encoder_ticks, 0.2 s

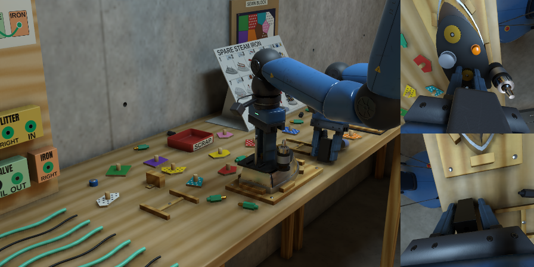R joints -13 9 78 14 -86 91, 469 -72 24, -4 23 -97, 98 18 1, 46. L joints -6 5 96 0 -101 -101, 465 175 91, 0 0 -100, -96 29 0, 24. Torso joints 845. Base. Camera -305 1007 536, 73 -60 -33, -64 -77 -2
1900,2150,2931,2203,1071,3088,46,1981,2106,3137,2050,898,900,24,845,0,0,2048

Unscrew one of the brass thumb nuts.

1900,2151,2930,2203,1071,3088,46,1982,2106,3137,2051,900,1212,14,845,0,0,2048
